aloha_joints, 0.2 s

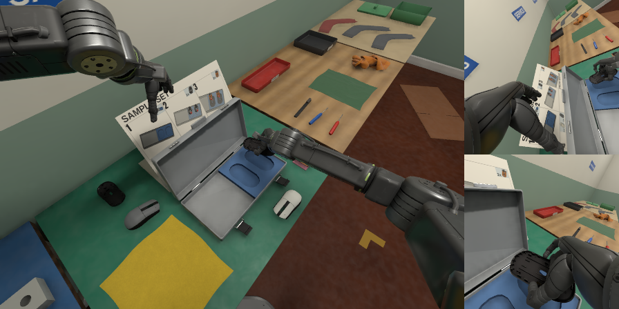R joints 51 32 -73 85 23 -49 95, 616 -90 106, 16 44 -88, 94 -33 0, 33, tips 14 8 96, 13 69 95, 6 38 53, -8 36 47, -19 35 43. L joints 121 51 -112 119 75 -64 65, 512 157 377, 0 0 -100, -99 15 0, 81, tips 13 10 103, 18 -89 104, 3 -90 105, -11 -90 102, -24 -88 86. Torso joints 819. Base. Head 0 52. Camera 129 0 682, 61 0 -79, 0 -100 0
[2.116, 0.882, -1.963, 2.079, 1.302, -1.117, 1.135, 1.00, 0.013, 0.010, 0.103, 0.018, -0.089, 0.104, 0.003, -0.090, 0.105, -0.011, -0.090, 0.102, -0.024, -0.088, 0.086, 0.889, 0.566, -1.274, 1.490, 0.400, -0.856, 1.656, 0.41, 0.014, 0.008, 0.096, 0.013, 0.069, 0.095, 0.006, 0.038, 0.053, -0.008, 0.036, 0.047, -0.019, 0.035, 0.043, 0.819, 0.000, 0.000, 0.000, 0.000, 0.909]

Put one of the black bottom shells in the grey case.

[2.114, 0.882, -1.963, 2.080, 1.300, -1.116, 1.136, 1.00, 0.013, 0.010, 0.103, 0.018, -0.089, 0.104, 0.003, -0.090, 0.105, -0.011, -0.090, 0.102, -0.024, -0.088, 0.086, 0.812, 0.508, -1.229, 1.446, 0.211, -0.924, 1.885, 0.23, 0.013, 0.014, 0.095, 0.014, 0.063, 0.094, 0.005, 0.038, 0.052, -0.008, 0.036, 0.047, -0.018, 0.036, 0.043, 0.820, 0.000, 0.000, -0.001, -0.002, 0.909]
